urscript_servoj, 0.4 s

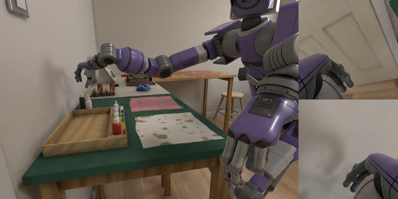R joints 100 18 -38 56 -13 -80 63, 771 -324 134, 28 -33 -90, 59 -68 44, 43, tips 15 18 124, 24 75 125, 6 76 125, -10 40 66. L joints 38 48 9 133 34 -99 40, 450 344 53, 0 0 -100, -94 -34 0, 43, tips 15 -18 124, 24 -76 125, 6 -76 125, -10 -41 66. Torso joints 308. Base. Camera 678 544 259, -26 -93 -26, -96 28 -3
servoj([1.7505, 0.3108, -0.6628, 0.9722, -0.2253, -1.4050, 1.1027]) # right
rq_move(142) # right
set_thumb([0.015, 0.018, 0.124]) # right
set_index([0.024, 0.075, 0.125]) # right
set_middle([0.006, 0.076, 0.125]) # right
set_ring([-0.010, 0.040, 0.066]) # right
servoj([0.6570, 0.8389, 0.1536, 2.3160, 0.5926, -1.7333, 0.7055]) # left
rq_move(140) # left
set_thumb([0.015, -0.018, 0.124]) # left
set_index([0.024, -0.076, 0.125]) # left
set_middle([0.006, -0.076, 0.125]) # left
set_ring([-0.010, -0.041, 0.066]) # left
set_torso([0.308])
set_base([0.000, 0.000, 0.0000])

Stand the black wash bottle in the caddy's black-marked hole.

servoj([1.7442, 0.2549, -0.6793, 0.7825, -0.2720, -1.2591, 1.1887]) # right
set_ring([-0.010, 0.041, 0.066]) # right
servoj([0.6567, 0.8386, 0.1537, 2.3153, 0.5926, -1.7325, 0.7051]) # left
rq_move(141) # left
set_ring([-0.010, -0.040, 0.065]) # left
set_base([0.000, 0.000, -0.0001])
